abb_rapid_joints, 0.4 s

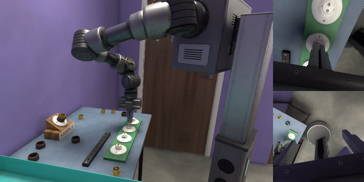R joints 150 25 -138 117 -52 40 -172, 453 -239 485, 0 0 -100, -26 -97 0, 110. L joints 74 25 -117 120 -67 -29 124, 344 186 64, 0 0 -100, -86 -52 0, 3. Torso joints 859. Camera -242 795 453, 65 -72 -26, -74 -68 4
T_ROB_R: MoveAbsJ [150.3,24.8,-137.8,116.8,-52.3,40.5,-172.4], vmax, fine, tool0;
T_ROB_R: g_MoveTo 110.0;
T_ROB_L: MoveAbsJ [74.4,25.2,-117.2,120.2,-66.8,-28.7,123.5], vmax, fine, tool0;
T_ROB_L: g_MoveTo 3.2;
Set_torso [859.5];

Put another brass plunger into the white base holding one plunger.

T_ROB_L: MoveAbsJ [72.9,25.3,-117.4,118.5,-65.8,-29.6,121.7], vmax, fine, tool0;
T_ROB_L: g_MoveTo 0.3;
